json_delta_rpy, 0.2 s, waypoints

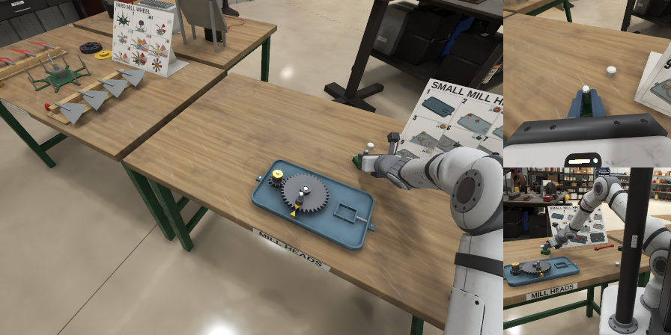R 567 600 43, 30 76 -57, 93 -37 0, 13. Base. Head 65 49. Camera -43 221 669, 28 60 -75, 91 -42 0

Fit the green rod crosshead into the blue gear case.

{"arm": {"position": {"x": -8.3, "y": -21.3, "z": 38.1}, "rotation": {"roll": -0.2, "pitch": -0.1, "yaw": -0.8}, "grip": 0.00}, "base": {"forward": 0.5, "left": 0.1, "turn_left": -0.1}}
